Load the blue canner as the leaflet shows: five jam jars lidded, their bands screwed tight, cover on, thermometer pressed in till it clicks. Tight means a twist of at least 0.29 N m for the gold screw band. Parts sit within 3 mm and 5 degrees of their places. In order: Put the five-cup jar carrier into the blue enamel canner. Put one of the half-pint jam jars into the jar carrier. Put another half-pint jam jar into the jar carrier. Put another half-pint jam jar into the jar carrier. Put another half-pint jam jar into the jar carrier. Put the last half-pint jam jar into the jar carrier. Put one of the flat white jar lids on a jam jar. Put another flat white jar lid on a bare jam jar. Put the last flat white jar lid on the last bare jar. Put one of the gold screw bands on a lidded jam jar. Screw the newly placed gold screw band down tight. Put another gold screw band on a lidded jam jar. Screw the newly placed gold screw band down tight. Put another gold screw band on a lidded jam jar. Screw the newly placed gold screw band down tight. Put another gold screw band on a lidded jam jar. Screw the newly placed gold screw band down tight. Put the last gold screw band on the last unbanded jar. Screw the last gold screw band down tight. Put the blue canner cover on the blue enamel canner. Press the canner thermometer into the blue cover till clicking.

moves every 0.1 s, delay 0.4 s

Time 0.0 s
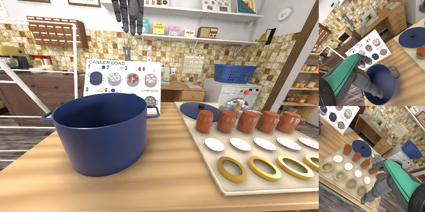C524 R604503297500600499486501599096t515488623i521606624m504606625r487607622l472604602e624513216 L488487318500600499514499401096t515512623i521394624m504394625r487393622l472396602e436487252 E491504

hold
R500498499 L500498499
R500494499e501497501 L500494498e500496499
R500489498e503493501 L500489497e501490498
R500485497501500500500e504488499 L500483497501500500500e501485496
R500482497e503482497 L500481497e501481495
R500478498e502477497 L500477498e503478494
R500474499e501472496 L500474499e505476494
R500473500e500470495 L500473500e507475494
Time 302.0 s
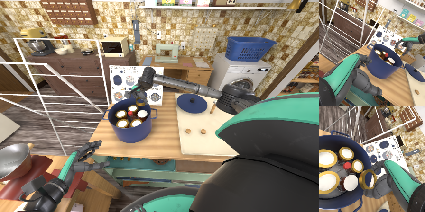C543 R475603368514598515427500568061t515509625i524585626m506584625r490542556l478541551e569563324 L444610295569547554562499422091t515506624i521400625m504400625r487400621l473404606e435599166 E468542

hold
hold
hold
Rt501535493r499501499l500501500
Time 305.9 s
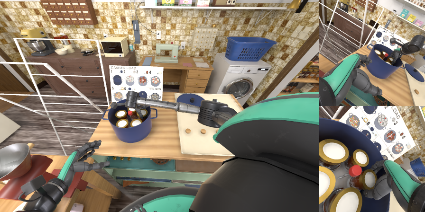C543 R475625363518598501492500600061t516508624i524585626m506583625r490543556l478542551e552577320 L444610295569547554562499422091t515506624i521400625m504400625r487400621l473404606e435599166 E468542

R502457499500450500500t499535493e542472505
R502458498500447500500e539470503
R501459496499446500500
R498461492499446500500 L500499500
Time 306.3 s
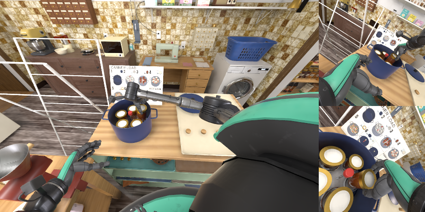C543 R475612363518598503479501598061t519508624i524585626m506583625r490543556l478542551e556573322 L444610295569547554562499422091t515506624i521400625m504400625r487400621l473404606e435599166 E468542

R495466484499446501500 L500496503502500498500
R492472474499446501500 L500491508505500494500
R486483459499446501500 L500485514508500490500
R480493445499446500500t500535493 L501480518511499488500
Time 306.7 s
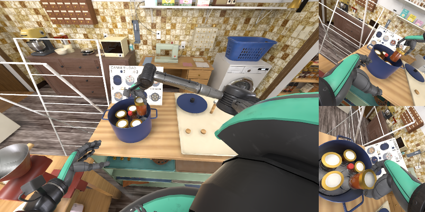C543 R475596363512598514420501560061t517509624i524585626m506583625r490543556l478542551e570563323 L444610295569547554562499422091t515506624i521400625m504400625r487400621l473404606e435599166 E468542

R476500435499446500500 L501479519512499487500
R475501432499446500500 L501481518511499487500
R474501436499446499500 L500484514509499489500
R474499443499446499500 L500489509506500493500
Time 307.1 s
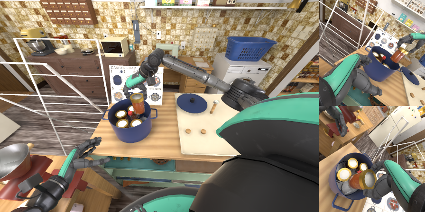C543 R472586353499598518401501489061t516509624i524585626m506583625r490543556l478542551e572559324 L445606298573539557562499422091t515506624i521400625m504400625r487400621l473404606e434600168 E468542

R473498454499446499500 L500495504503500496500
R472496464499447499500 L500498501
R473495473499451499500e434486496
R476494479499457499500e444475496 Lt500497500i500503500m500503500r500503500l499499500
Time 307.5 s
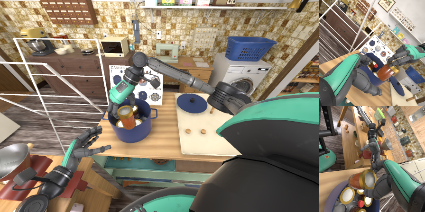C543 R463586330488598514428501431061t515509624i524585626m506584626r490543556l478542551e558563326 L445598305576519562563500422091t515506624i521400625m504400625r487400621l473404606e432602174 E468542

R483495485500468499500e461472497 Lt500491501i500505501m500502500
R490496490501479500500e475477498 Lt500497500i500502500m500502500
R496497495501489500500e488487499 Lm500501500
Re496495500
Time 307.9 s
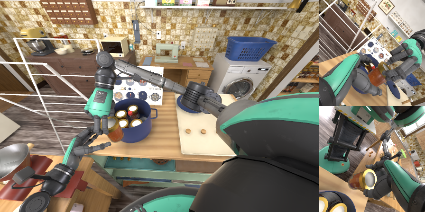C543 R451586311483598500503500400061t515509624i524585626m506584626r490543556l478542551e532561326 L445596307577512562563500422091t515506624i521400625m504400625r487400621l473404606e432602175 E468542

hold
hold
hold
hold
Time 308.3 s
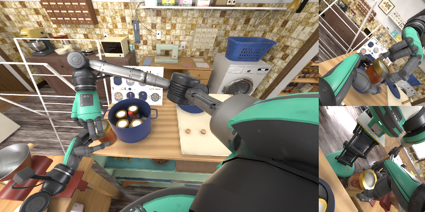C543 R446585307484599494536501407061t515509624i524585626m506584626r490543556l478542551e521553326 L445596307577512562563500422083t515501624i521404625m504403625r487403621l472403606e432602175 E468542

hold
L503499501t500493500i500507500m500506500r500506500l500504502
L505499503t500488500i500512500m500511500r500512500l501509503
Lt500487500i500513500m500512500r500513500l501510503
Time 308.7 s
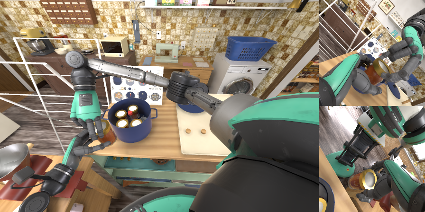C543 R446584307484599494536501407061t515509624i524585626m506584626r490543556l478542551e521552326 L445596307577512562563500422084t515502624i521403625m504403625r487403621l472403606e432602175 E468542

L502501501t500488500i500513500m500512500r500513500l500510501
Rm501483496 Lt500490500i500511500m500512500r500511500l500511500
L500501499t501485499i500507500m500502500r500502500l500504500
Lt502467494i500514499m500504499r500503500
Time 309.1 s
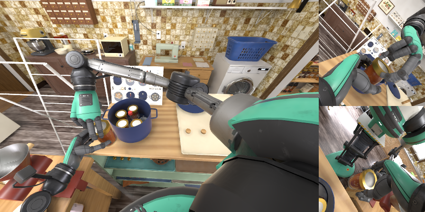C543 R446584307484599494536501407061t515509624i524585626m506584626r490543556l478542551e521552326 L446596307577512562563500422072t515497624i521410625m504409625r487408621l472407608e433603175 E468542

R500498501500502500500 Lt503454488i500521497m500508498r501505499
R500498500500509500500 Lm500510498r501506499
R500498500500518500500 Lt503455486i499526495m500514497l500503500
R501498500500530501500 Li499527495
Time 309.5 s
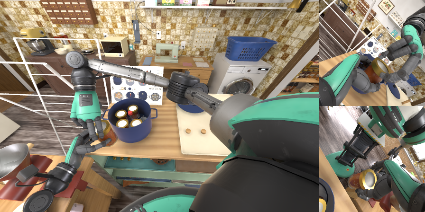C543 R446584307484599494536500407061t515509624i524585626m506584626r490543556l478542551e521552326 L447596308577512562563500422059t516492624i521418625m504418626r487418622l473420609e433603176 E468542

R501498500500540501500e537507508
R501498500500549501500 L501500500
R501498499500554501500
R501499499500557501500e544499505
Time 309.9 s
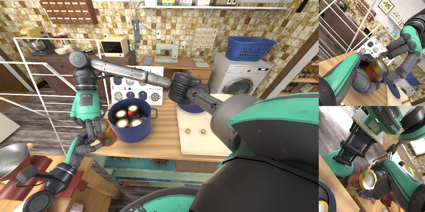C543 R446584307484599495528500404061t515509624i524585626m507584626r490543556l478542551e523553326 L447596308577512562563500422057t516488624i521416626m504416625r488416621l473418609e433603175 E468542

R500498499500557502500
R499498499500557502500
R499497498500557502500
R499498498500557502500t504535493m499483496 Lt501456486r500506500
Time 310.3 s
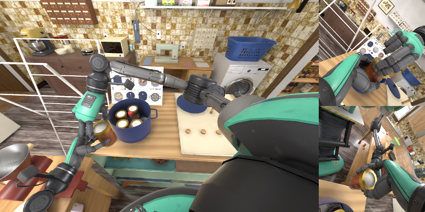C543 R446585308485599507461501408061t514509624i524585626m507584626r490543556l478542551e539556329 L447597308577513562563500422057t516488624i521416626m504416625r488417621l473421609e433603175 E468542

R499497498500558502500
R498497499500558502500
R498497499501558502500t506535493
R498497499501558501500e450500494
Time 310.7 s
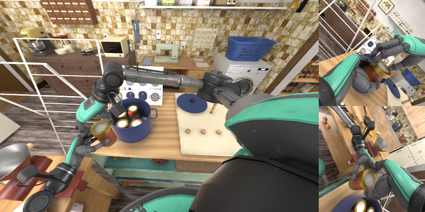C543 R446585308494599515411501454061t514509624i524585626m507584626r490543556l478542551e549554330 L446597308577513562563500422057t516488624i521416626m504416625r488417621l473421609e433603175 E468542

R498497498501557501500e446486492
R499497498501557501500e447469491
R499497498501557500500e450452489
R499497499500557500500
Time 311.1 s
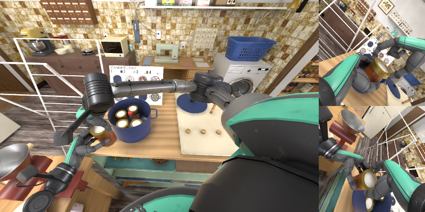C543 R446585308508599514409501541061t514509624i524585626m506584625r490543556l478542551e539554330 L446596308577513562563500422057t516488624i521417626m504416625r487416622l473421609e433603175 E468542

R499497499500557500500
R500497499500554500500e467449477
R500496499500549500500e474463478 Lt500456486
R499496499499537500500e483479484
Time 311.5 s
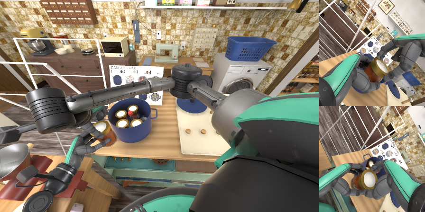C543 R447586307516599505466501594061t515509624i524585626m506584625r490543556l478542551e520544327 L446597307577512562563499422057t516488624i521417626m504416625r487417622l473421609e433603175 E468542

R499498499499525501500t502527497i498486499m500487498e490489490
R500499499499517501500t500509500i499495500m500496500e494491493
R500498500499513501500t500499500i500501500m500501500e495488493
R499497500499507500500t500499500
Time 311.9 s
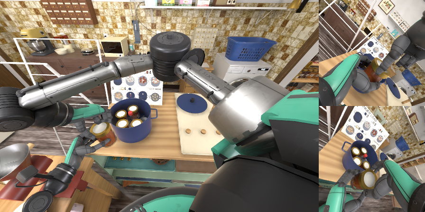C543 R447586307516599494539499592061t516509624i524586626m506584625r490543556l478542551e506525319 L446597307577512562563499422057t516488624i520417626m504416625r487417622l473421609e433603175 E468542

Rt500498500i500502500m500501500
Rt501498500i500502500m500502500
Rt500494499i500506500m500505500r500499501l500499501
Rt500490500i500511500m500512500r500499502l501498505
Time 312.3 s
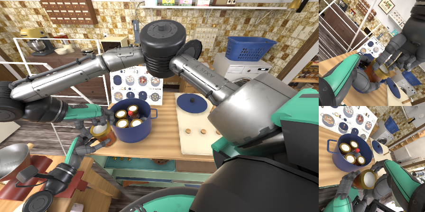C543 R447586307513599490564500577063t516508625i523587626m506585625r490543556l478542551e503520315 L446597307577513562563499422057t514488624i520417626m504416625r487416622l473421609e433603175 E468542

Rt499491500r500498506l500499503 Li500526495l499502500
Ri500504500m500505500r500499504l501498505 L500498500
Rt500499500i500498500r501497504l500500503 L500497500
Rt500501500r501498504 Lt505455486
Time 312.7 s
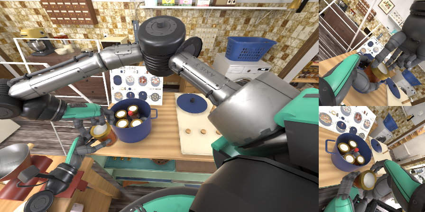C543 R446585307513599489565500576069t516505624i524590626m506588625r490543556l478542551e503519315 L447597308577513562563499422057t513488624i520417625m504416625r487416622l473421609e433603175 E468542

Rl501500502
Rr500501504l501499503
hold
R500499499500495500500r499501501e501495499
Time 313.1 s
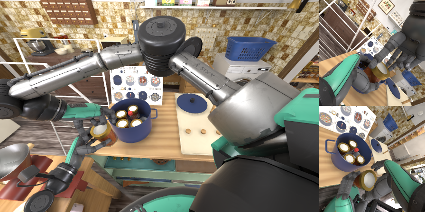C543 R446585307513599489565500576087t515496624i524598626m506597625r490541561l478540556e503519315 L447597308577512562563500422057t513488624i521417625m504416625r487416622l472421609e433603176 E468542

R500500499500485500500e504489499
R500500499500472500500
R500499498500459500500
R499499498500450500500 Lt506455486
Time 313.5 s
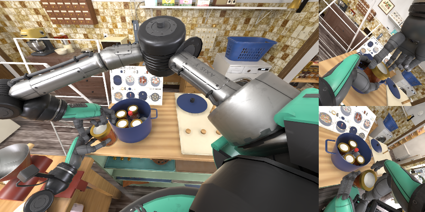C543 R446585307513599489565500576084t515497624i524596626m506596625r491540566l479539559e503519315 L447596308577512562563500422057t513488624i521417625m504416625r487416622l472421609e433603176 E468542

R500500498501446500500e528483511
R500500498501445499500
R500500498501444499500
R501500499500444500500e547497518
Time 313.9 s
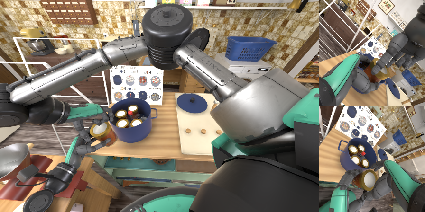C543 R446585307515599492542500591084t515497624i524596626m506596625r490540566l479539560e506515316 L447596308577512562563500422057t513488624i521417625m504416625r487416622l472421609e433603176 E468542

R501500499500445500500
R502500499500445500500
R502501499500445499500e550509513
R502501500500447499500
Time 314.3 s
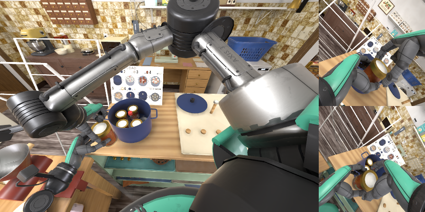C543 R446586306516598507458500591084t515497624i524596626m506596625r490540566l479539560e519510321 L447596308577512562563500422057t514488624i521417625m504416625r487416622l472422609e433603176 E468542

R501501500499453500500
R501501501499457500500
R501501501499460500500
R500500501499461500500
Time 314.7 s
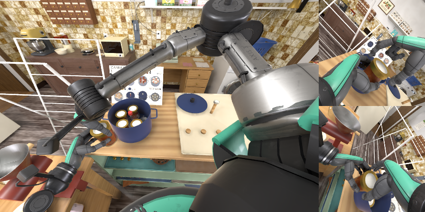C543 R446586306507598516406501535084t515497624i524596626m506596625r490540566l479539560e539512327 L447596308577513562563500422057t514488624i521417625m504416625r487416622l472422609e433603176 E468542

R500500501499462499500e503540509 Ll501500500
R500501501499458499500e495552510
R502502502499453499500t500501500
R501501502499448499500t500505501i500499500m501498500
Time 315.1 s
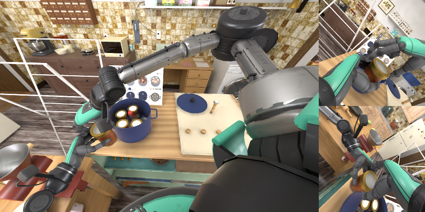C543 R446586306496598517404501472084t515497624i524596626m506596625r490540566l479539560e549516329 L447596308577513562563500422057t514488624i521417625m504416625r487416622l472422609e433603176 E468542

R500500500499445499500t499500500i500501500m501500500 Ll500502500
R499500499499445498500t500502500i500498500
R499500500500447498500t500510501i500495501m500495500r500500499l500500499e452505492
R499501500500456499500t500501500i500498500m500497500r500500501l501500500 Lt506455486l500499500
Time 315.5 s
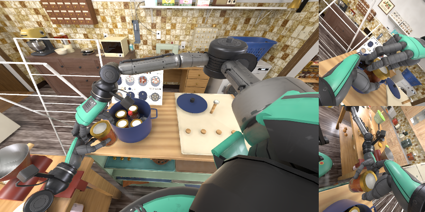C543 R446586306487598512436501424084t515497624i524596626m506596625r490540566l479539560e548532332 L447596308577513562563500422057t514488624i521417625m504416625r487416622l473421609e433603176 E468542

R500500500500468499500t500505500i500494500m500492500
R500499499500482499500t500495499i500492499m500489500r500500501
R501499500501492499500i500491499m500488499 Li499526495m501513498l500501500
Ri500490500m500490500
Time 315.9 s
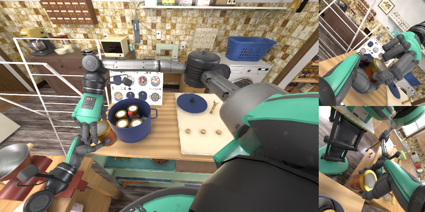C543 R446586306483598499506500400078t515501625i524594626m507595625r490540566l479539560e531538330 L447596308577513562563500422057t514488624i521417625m504416625r487416622l473422609e433603176 E468542

Ri500495500
Rt500504500i500498500m500499500
Rt500518500i499493499m500494498r500501498l500500498 Lt503456486
Rt501531499i499487499m499488497r500500497l500500497
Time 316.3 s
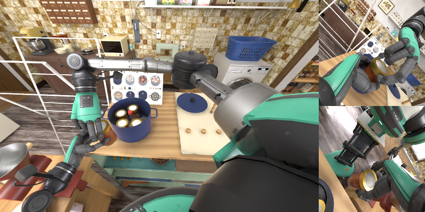C543 R446586306483598494536500407068t515501625i524585625m507583625r490540566l479539560e523538328 L447595308577512562563500422057t515488624i520417625m504416625r487417622l473421609e433603176 E468542

R500500499500505500500t502535497i499483498m499484496r500500497
R500500499500513500500r500500497l501500497e511498503
R500500500500525500500t503535495i499480497m500482495r500500497
R500500500500535500500r500500497l501501498 Lt502456486
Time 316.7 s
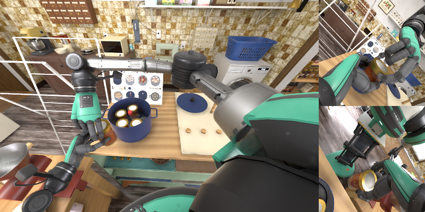C543 R446586306484598494536500407065t515501624i524582625m507580625r490540566l479539560e523538328 L447595308577513562563499422057t516488624i520416625m504416625r487417622l473422609e433603176 E468542

R501502500500543501500i498481497r500500497l500500498e538497508
R500500500500547501500 Le502502500
R500499500499550502500t505535495r500501497l500500498e539487504
R500501499499550502500 Le502505500
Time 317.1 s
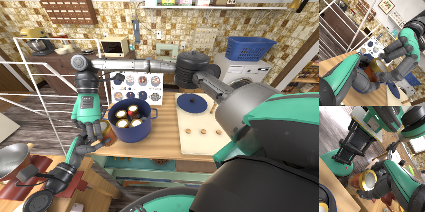C543 R445587306484599497519501402061t514504625i524581625m506579625r490540562l479539556e527538329 L447596308577512562563499422057t516488624i520416625m504416625r487417622l473422609e433603176 E468542

R499497499499549502500e528477499
R500501499499546501500t506536496r500501498l500501498
R499498499500544502500
R499499499500542502500
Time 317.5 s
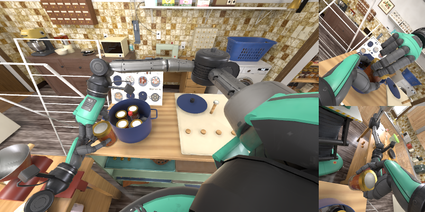C543 R445588307486599508457501410060t513504624i524581625m507579625r490540559l479540554e542536332 L447597308577513562563499422057t515488624i520417625m504416625r487417622l473422609e433603176 E468542

R499499499500542502500m499484496r499502499l500501499e495492499
R499499499499544502500
R499498499500548502500t507536495l500501500 Lt506455487l499502500
R499498499500550502500
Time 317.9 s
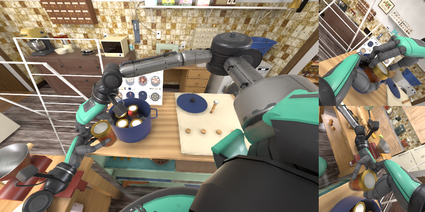C543 R445587307493599515415501448060t513504624i524581625m507578625r490541557l479540552e550526331 L447596308577513562563500422057t514489624i520417625m504416625r487417622l473422609e433603176 E468542

R498498499500550502500
R499499499500550502500e455496492 Lt507454487i500524496l499500500
R499499498501549501500e452492488
R499499498501542501500e459490487
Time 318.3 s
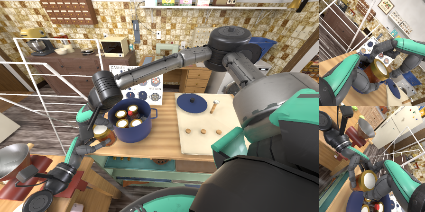C543 R446587308504599516401502514060t514504624i523580626m506578625r490543556l478542551e545524331 L446596308577513562563500422057t512489624i520418625m504416625r487416622l473421609e433603175 E468542

R499499498500533500500
R499499498500527500500
R499499498500525500500
R499499498500525500500
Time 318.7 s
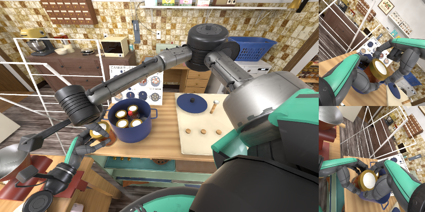C543 R446588308513599510433501574060t515504624i523581626m506578625r490543556l478542551e529522328 L446596308577512562563500422057t513489624i520418625m504416625r487416622l472422609e433603175 E468542

R499499498499525500500t511535496e480499490
R500500499500493500500e505498502 L500500500500500500500
Rt515535496m499481495
R502499500 Li500526495r500506499l501499500
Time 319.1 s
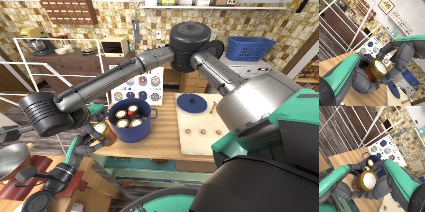C543 R446588308516599505469500595060t511504624i524581626m506579625r490543556l478542551e518522325 L446596307577512562563499422057t515489624i520417625m504417625r487417622l472422609e433603175 E468542

L502499500
Rt505536495m500484496
R499499499500503500500 Ll500502500
R499499499500509500500
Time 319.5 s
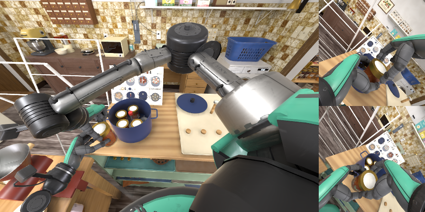C543 R446588308516599506470499596061t516504625i524581626m506578625r490543556l478542551e518522325 L446596307578512561562499421057t514488624i520417625m504416626r487417622l472422609e432603176 E468542

R500500499500511500500
R500500499500508500500 Lt506455486l500499500
hold
hold
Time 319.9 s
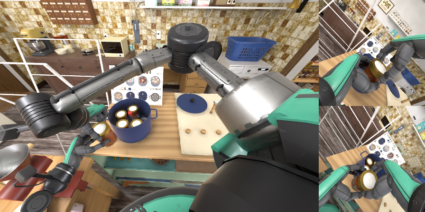C543 R446588308516599505470500596061t517504625i524581626m506578625r490543556l478542551e518522324 L446596307578512561562499422057t514488624i520417625m504416626r487417622l473421609e431603175 E468542

R500499500500498500500t511535496i497481497 Lt504472495i500516498m500508498r500504500
R500499499500495500500 L501500500t501495500i500503500m500501500r500501500l500501500
R500499499500493500500 Lt500501500i500499500m500499500r500499500l500499500
R500499499500493500500 L501501500t500501500i500499500m500499500r500498500
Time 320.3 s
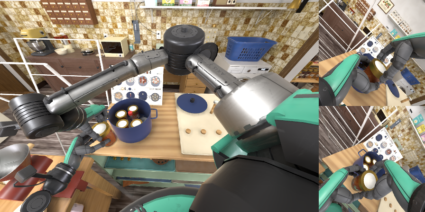C543 R446588308517599504480500598060t513504624i524581626m506579625r490543556l478542551e516523324 L446596307578512561562499421057t514488624i520417625m504416626r487417622l472422609e431603175 E468542

R500499500t503536495 Lt500502500i500498500m500498500r500498500l500497500
Rt498536495m500486497 Lt500502500i500497500m500497500r500497500l500497500
R500498500500500501500t496536495 Lt501508500i500493500m500493500r500493500l500490500
Lt501511500i501488500m500489500r500489500l499485498
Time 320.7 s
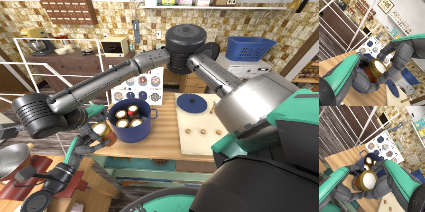C543 R446588308517598505473500596061t519503625i523581626m506578625r490543556l478542551e517523324 L446596307578512561562499421059t514490624i520416625m504415626r487416622l473421609e431603175 E468542

Rt496536495 Lt501514500i501486500m500485500r501485500l500484495
R501498501 Li501492500m500490499r501490500
R507498506500502500500 L500502497498500502500t500504500i500497500m500496499r501496500l500495498
R514499512499504501500 L499506493497500504500i500501500m500502500r500502500
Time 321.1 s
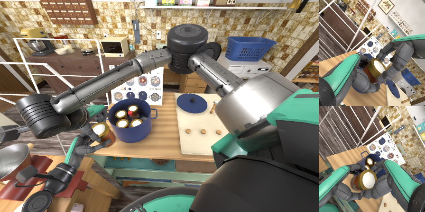C543 R446588308516599505470500595060t522504625i523581626m505577625r490543556l478542551e518523325 L446597307578512562562499422066t514493624i520412625m504412626r487412622l472416609e432603175 E468542

R523500521498506502500t498535495m501484495 L498509489495500507500i500501500m500502500r500502500
R529500530498507502500e536500511 L498512487493500509500
R532500542498506503500e547499511 L498515484491500511500
R530498551498504503500e552499509 L498517482490500512500
